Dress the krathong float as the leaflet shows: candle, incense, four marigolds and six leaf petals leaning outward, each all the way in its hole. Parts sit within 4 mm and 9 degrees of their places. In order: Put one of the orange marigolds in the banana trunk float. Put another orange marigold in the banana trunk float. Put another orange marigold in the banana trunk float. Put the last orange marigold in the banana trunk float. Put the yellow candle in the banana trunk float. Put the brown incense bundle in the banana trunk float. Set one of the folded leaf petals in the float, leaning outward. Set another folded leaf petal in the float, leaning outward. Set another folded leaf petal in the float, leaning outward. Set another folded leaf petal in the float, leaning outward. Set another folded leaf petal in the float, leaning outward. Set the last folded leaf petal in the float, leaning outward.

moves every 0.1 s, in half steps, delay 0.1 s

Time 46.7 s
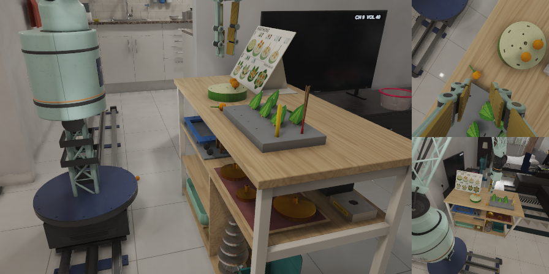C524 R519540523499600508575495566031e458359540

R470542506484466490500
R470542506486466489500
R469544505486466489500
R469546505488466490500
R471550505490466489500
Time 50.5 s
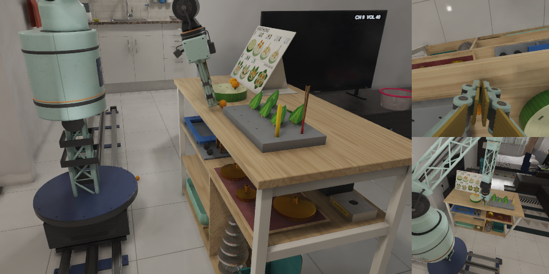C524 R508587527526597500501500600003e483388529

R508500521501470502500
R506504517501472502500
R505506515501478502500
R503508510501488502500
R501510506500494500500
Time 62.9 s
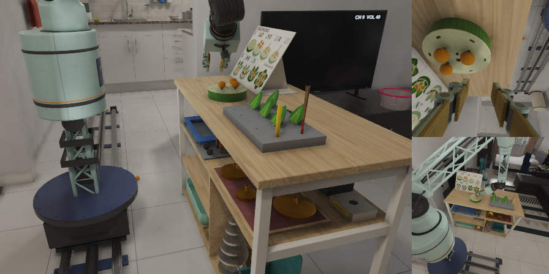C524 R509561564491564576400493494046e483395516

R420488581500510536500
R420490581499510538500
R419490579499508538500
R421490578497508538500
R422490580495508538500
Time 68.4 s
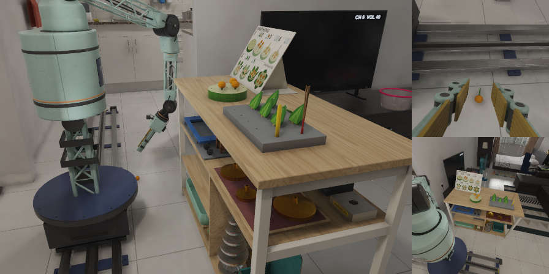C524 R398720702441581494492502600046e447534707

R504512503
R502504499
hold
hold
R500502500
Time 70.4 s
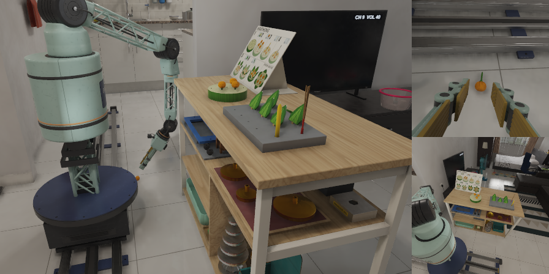C524 R398751702443582496493500600046e446564705

R500538500e501538502
R500528500e504530503
R500514500
hold
hold
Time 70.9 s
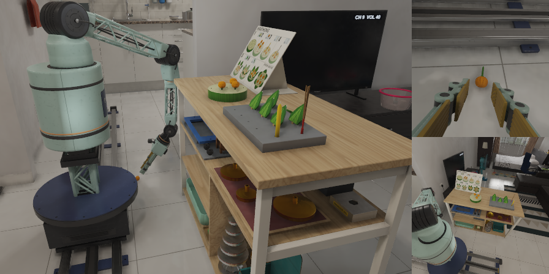C524 R398759702443582496493500600046e446572706

hold
hold
R498502501
R492512502
R486524503
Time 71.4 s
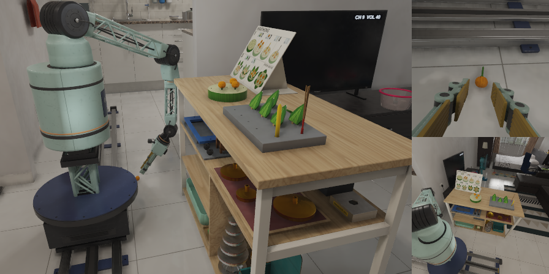C524 R398759703443582496493500600046e446572706

R479534502
R474540502
R470544499
R470542499503502501500
R478534500
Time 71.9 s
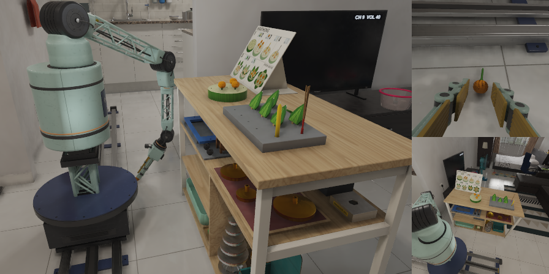C524 R391769703442582495492501600046e440581706

R484524499
R493512499
hold
hold
R500500500500500500479
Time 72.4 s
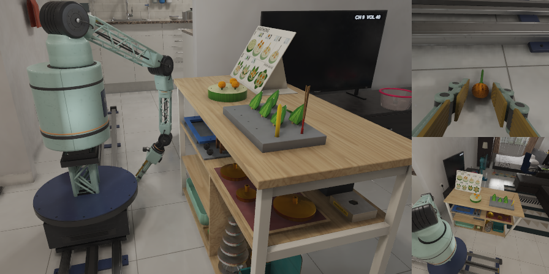C524 R388774703442581496493500600046e436587705

hold
hold
hold
hold
hold
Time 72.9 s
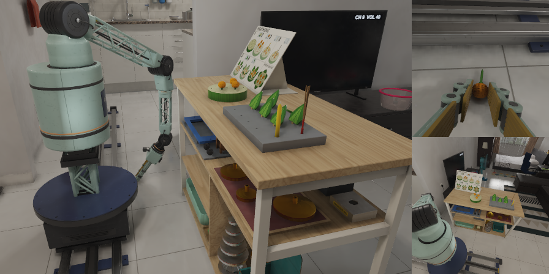C524 R388774703442581496493500600030e436587705

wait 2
R500496500
R500488500e499486503
R500474500e499472503
R500462500e499460503
R500452500e500450504
R500452500e500450504
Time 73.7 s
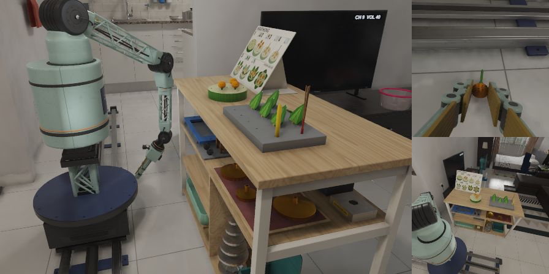C524 R388768703442582496493500600030e437581705

R501460502e498458501
R500464500e499464498
R500462500500500500500e500460500
R500462500e500460500
R500460500e500458500
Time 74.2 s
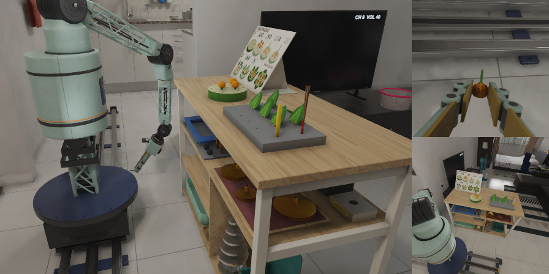C524 R388757703442582496493500600030e437570706

R500460500e500460500
R500460500e500462500
R500462500e499462498
R500458500e500458500
R500460500e500460500
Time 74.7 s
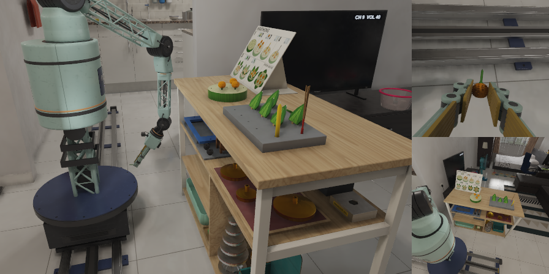C524 R388745703443582496493500600030e437556706

R500468500e498468496
R500482500e497482495
hold
hold
hold
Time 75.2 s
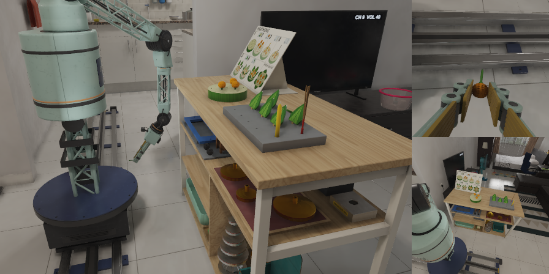C524 R388739703442582496493500600030e436552705

hold
hold
R500484500
R498466501
R499438503
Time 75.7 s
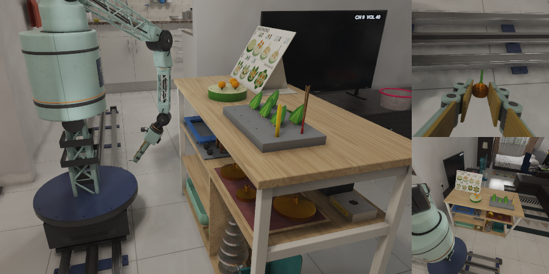C524 R388737703443582497493499600030e437548706

R499414503
R499396503495498503500
R497390504492498506500
R496388504488500508500
R496388504485500510500
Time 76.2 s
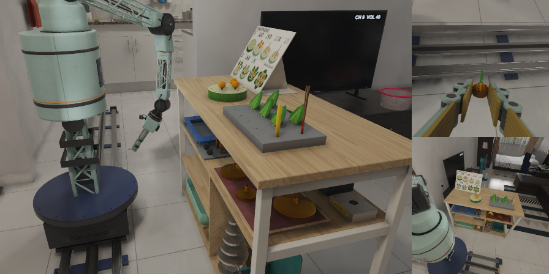C524 R389712703444583496495501600030e441522715

R496388504483500511500
R497388504483500511500
R496388502482502509500
R496388502481502507500
R497388504480500505500
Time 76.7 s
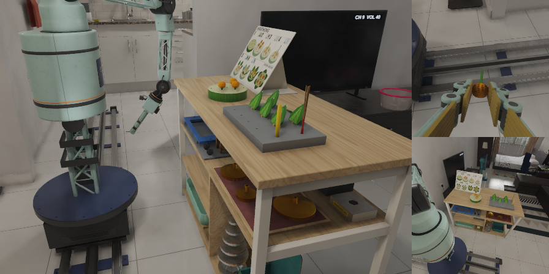C524 R388685704440579489498512599030e442500718

R497388504479498504500
R497388504479498504500
R497390504480498501500
R499390503481498498500
R497388504481498498500
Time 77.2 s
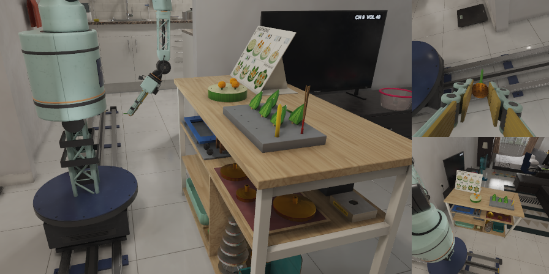C524 R388651704441577478500528596030e436465721

R501388502480496497500
R502390499481496494500
R505390497481496494500
R509390495482498491500
R512390492481498489500
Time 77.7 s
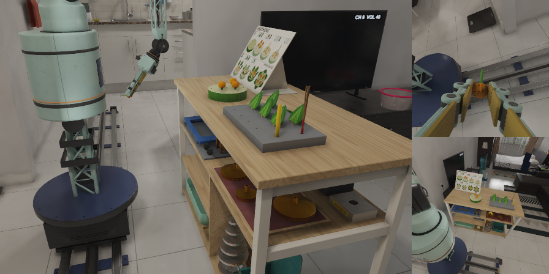C524 R388624704446578468502539592030e429441720

R516390487483498488500
R519392484482500487500
R523392479484502486500
R529396474483502484500
R536398469482502482500
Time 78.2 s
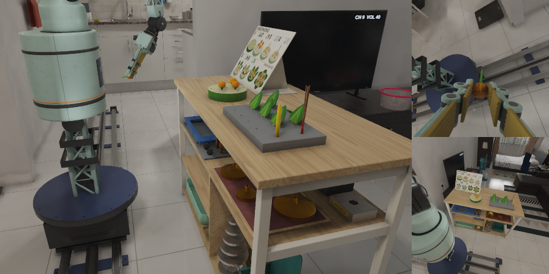C524 R393592700456580460511549587030e419406709

R541404466482504482500
R546408459481506480500
R554416452481510480500
R560422445480510479500
R567434442480512479500
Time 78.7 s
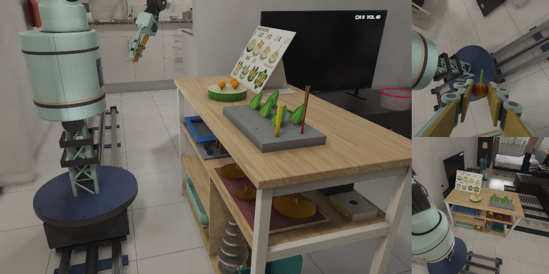C524 R404569690465582454525555579030e418388696

R570442438479514477500
R575452431479514477500
R578460427478516475500
R582472427477516476500
R581480425477516476500
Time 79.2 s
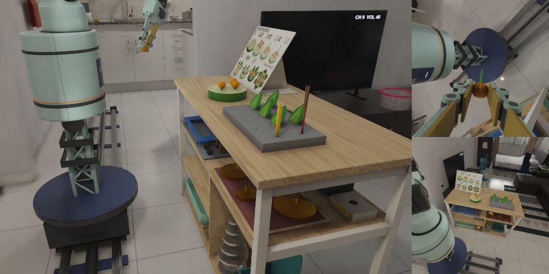C524 R423554673473581448548558565030e424375681

R582488423474516475500
R582492423476516474500
R585498424476514474500
R584500422476514474500
R585502424477514471500
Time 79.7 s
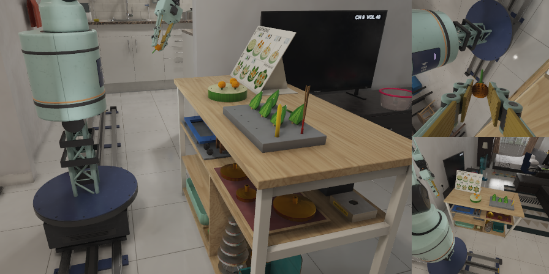C524 R445551652477575438570557543030e438377673

R585502424477514471500
R583502425478514471500
R585502424478512471500
R584500422480510470500
R584500422479510468500
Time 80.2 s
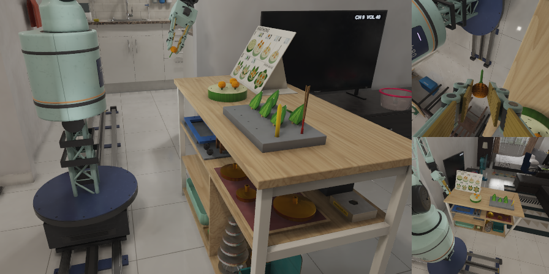C524 R467551631481568429587545520030e454383665

R585500424479510468500
R586502425481510467500
R584502422482510469500
R584504422485512470500
R584506426487516471500
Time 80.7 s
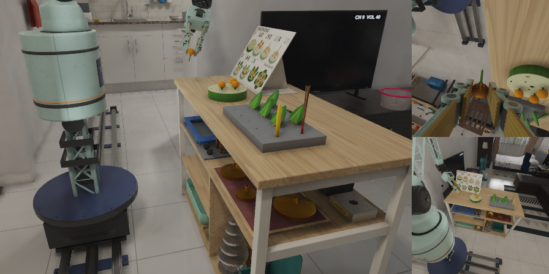C524 R489552611487561422597523501030e468389655

R580510428491518473500
R581518425493514477500
R579526426495510482500
R570540435496504488500
R558552446
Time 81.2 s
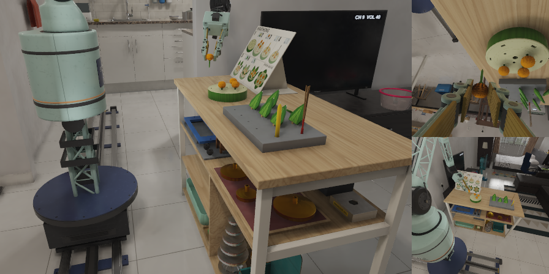C524 R512556589484558420598503482030e487399636

R541556466497496495500
R522552482
R511542495
R505530497
R502516499
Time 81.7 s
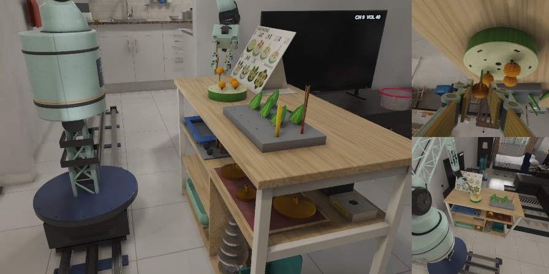C524 R519569583485557419598501482030e494410635

hold
hold
hold
R504504503
R505506506
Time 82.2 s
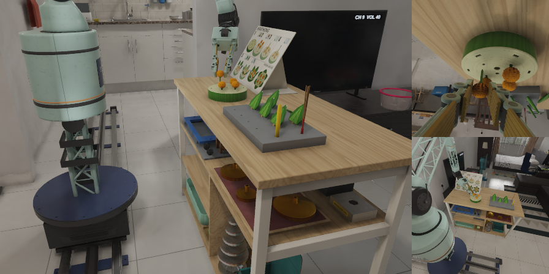C524 R519571583486558420599500483030e494411635

R504510504497500499500
R501512502
R500516500
R500520500
R500524500502500499500
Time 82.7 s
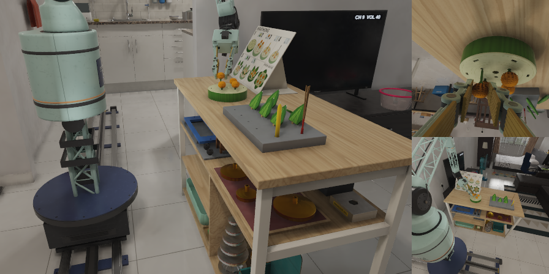C524 R520573583486557419598499483030e496414636

R500526500
R500522500
R500518500
hold
hold
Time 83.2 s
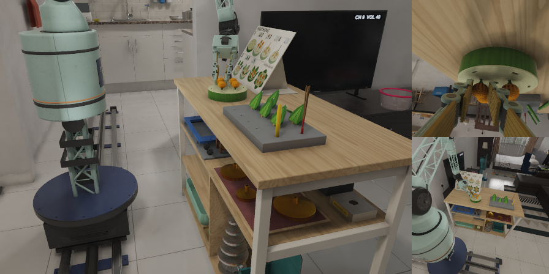C524 R520579583486557419598499483030e498419637

R500502500500500500512
hold
hold
hold
R503498501
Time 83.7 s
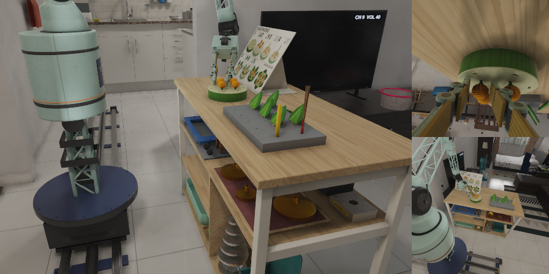C524 R519580583486557419599499483042e498420638

R504486507
R504472512
R506458508503502501500
R507450496505502502500
R510450466515504504500
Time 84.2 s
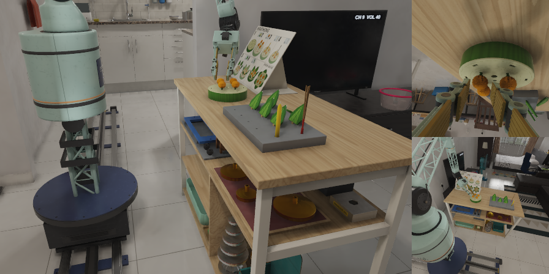C524 R521573585486558420598500482043e496415637

R511456438526504507500
R513468424532502511500
R509476428536500513500
R509480428537496511500
R509480424538494508491
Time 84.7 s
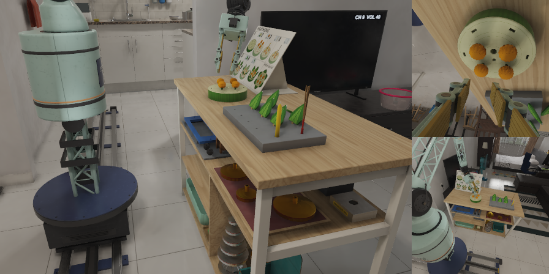C524 R524563567479577439598514485043e492392607

R510482423538492505500
R513486419537488502500
R509486417535484498500
R509484412535482494500
R511484407533480490500
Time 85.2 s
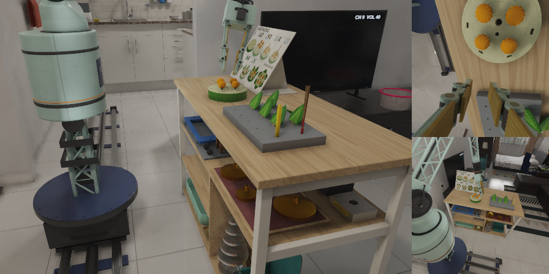C524 R526559547482591463598519501034e486380581

R510486405529478486500
R511488402525476483500
R513486402519472479500
R511488402512472478500
R509490411507474479500
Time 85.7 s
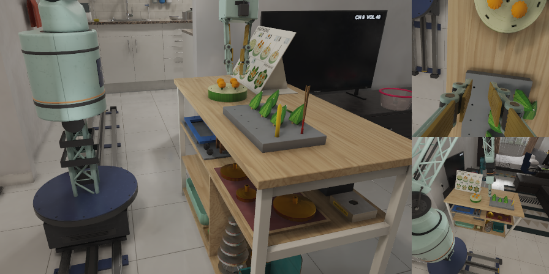C524 R530556518504599484596501529034e472369547

R509492417503474480500
R510492421499476480500
R510494428495478482500
R510494439493480486500
R508496449492484488500
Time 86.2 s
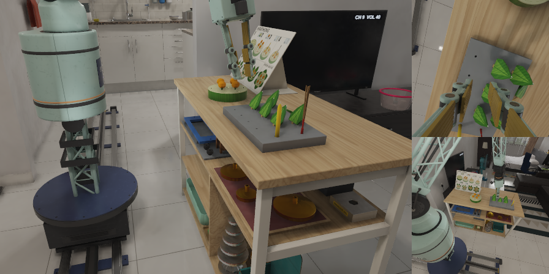C524 R533554499521597487587487548034e465368533

R506496454490486489500
R508496449490484489500
R510496432487478487500
R514496417481474485500
R514496412478474487500
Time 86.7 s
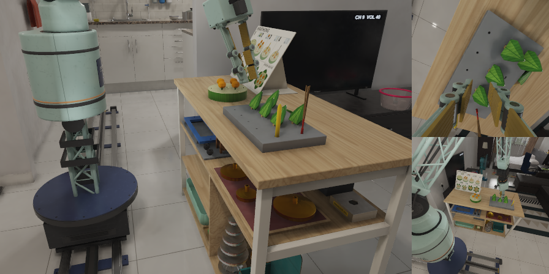C524 R536553482535592482574484566034e461369522

R515496414474476488500
R517500413470478490500
R519508410469480491500
R525520416474486493500
R527526424481492494500
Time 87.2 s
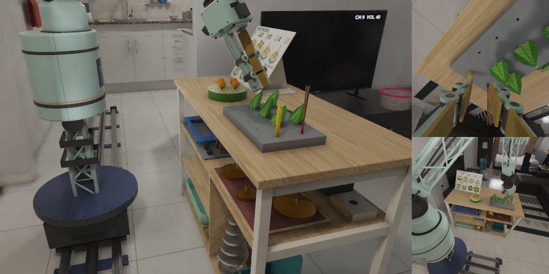C524 R540554461546584471558495581034e461374512

R522528451489498496500
R517524476
R511514495
R504506500
R500502500497500499500
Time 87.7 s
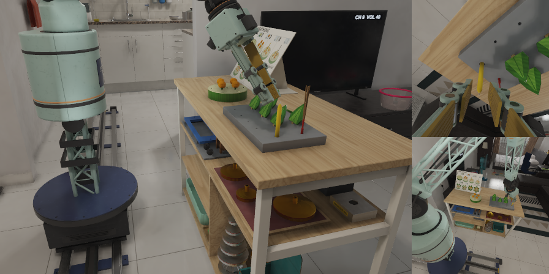C524 R545560451549581467557499582034e465383506

hold
hold
R507510496
R514524493
R521538487
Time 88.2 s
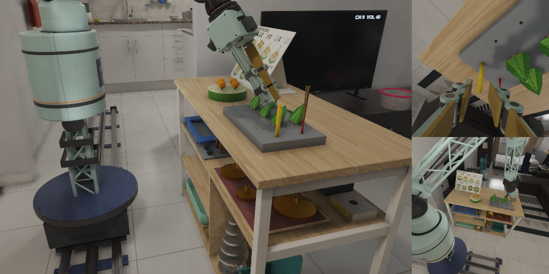C524 R546561451549581467556500583034e466384505

R521538485
R520534486
R515524490
R507512496
hold
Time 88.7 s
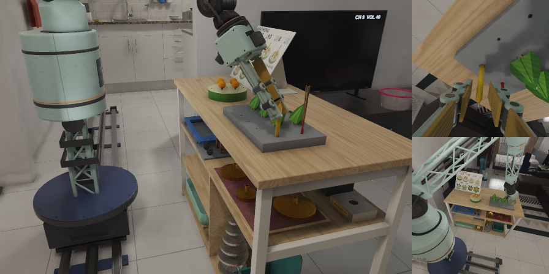C524 R551570448549581467557500583034e472392502

hold
R500498500500502500466
hold
hold
hold
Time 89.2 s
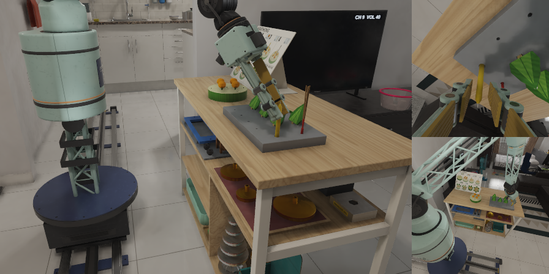C524 R551570448548581466557500582034e472393502

hold
hold
hold
hold
hold
hold
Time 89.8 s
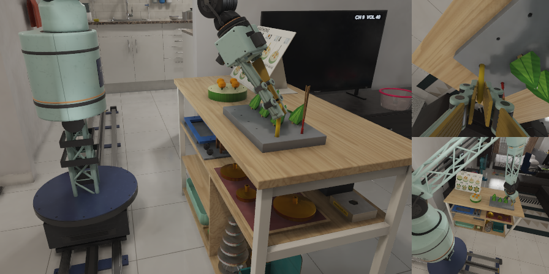C524 R551570448548581466557500582011e472393502

hold
hold
R500486500
R500468500
R498452505
R497448513501498502500
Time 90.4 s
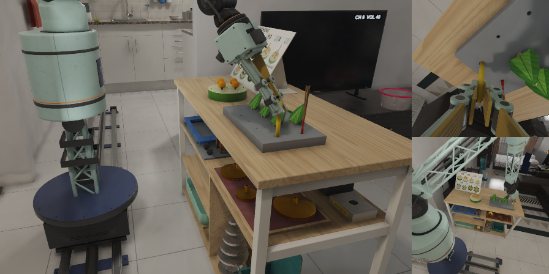C524 R551567448549581466557500582010e471390503

R494454541499492503500
R485466573497486504500
R481476595495478503500
R479480605496472504500
R480484611498466505500
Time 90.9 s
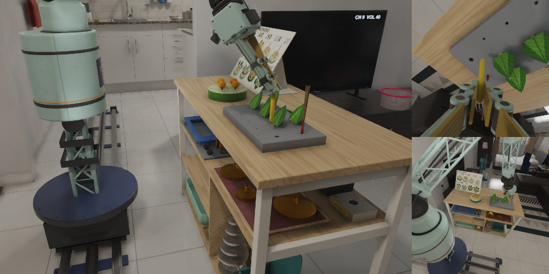C524 R548556462550580469549503587010e466379512

R481486613501464506500
R479486614502464504500
R480488615502464504500
R480490615504464503500
R481492613504464503500
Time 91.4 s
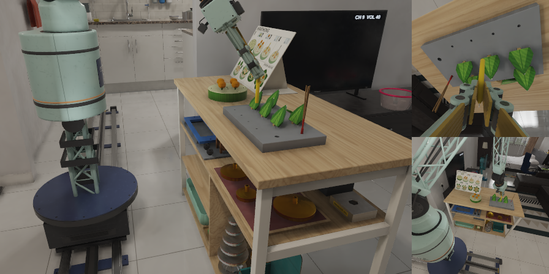C524 R541551492555581481520509598010e463370524

R479492614504464500500
R479492614504462500500
R479494614506462499500
R478494616506462499500
R478498616508462498500
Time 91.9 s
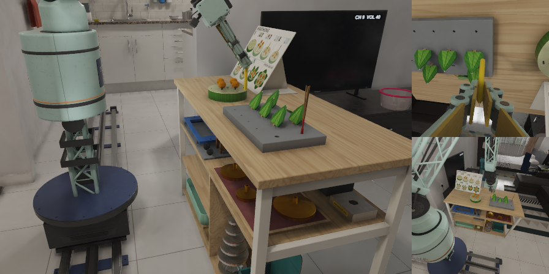C524 R535548522557582499489509599010e462364534

R479500614509462500500
R478502612509460500500
R479504614511460499500
R477510615511462499500
R478518612512462501500
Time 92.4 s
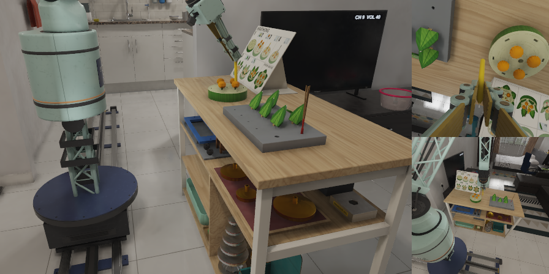C524 R529548553555581520457507590010e464363542

R482532592511470504500
R488542569510478506500
R493540539
R496530515
R498516501
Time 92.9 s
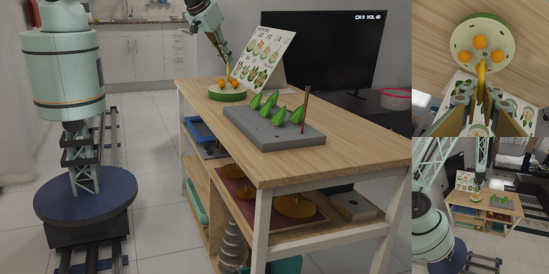C524 R524557574546581536438500578010e474371547

hold
hold
hold
R502504499500502504500
R502508499501504506500
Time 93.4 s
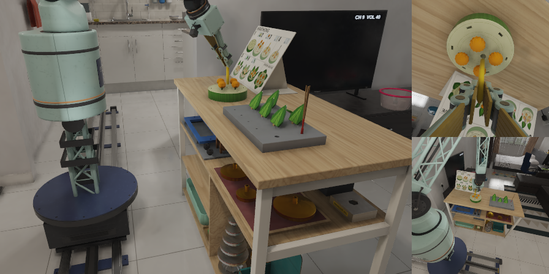C524 R524558574546581537438500578010e475372546

R502512499
R500514500
R500516500
R500518500
R500524500
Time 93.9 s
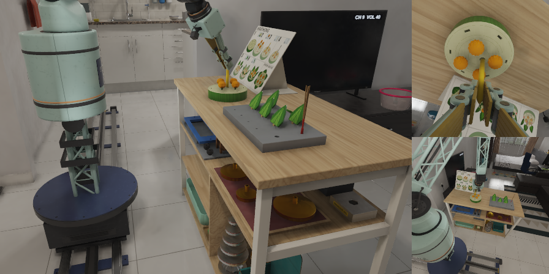C524 R524561574544582537439497579010e477375546

R500526500
R500522500498500501500
R500516500
R500510500
hold
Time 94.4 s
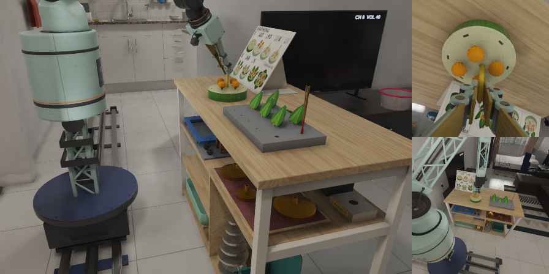C524 R525567574544582536439498579010e481380545

hold
R500502500500500500515
hold
hold
hold
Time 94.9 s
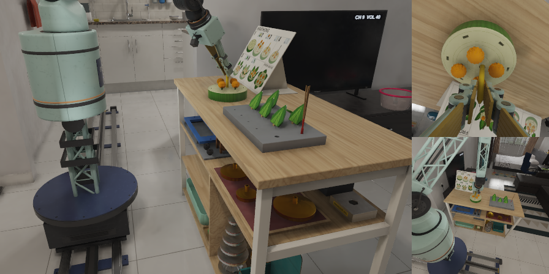C524 R525568574545582536439498579020e482381545

hold
hold
R497492499
R494478496
R490460489
